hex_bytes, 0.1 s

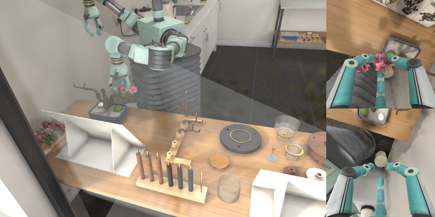R -424 396 1396, 0 100 0, -83 0 56, 33, tips 0 -24 146, 21 12 146, -21 12 146. L -268 609 1088, -5 100 1, -88 -4 -48, 33, tips 0 26 146, 20 -11 146, -22 -12 146. Base. Camera 1577, -5 57 82, 100 8 0

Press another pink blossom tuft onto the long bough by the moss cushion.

800800800800800800C46800800800800800800800800800800800800800800800DF1800800800800800800800800800800800800
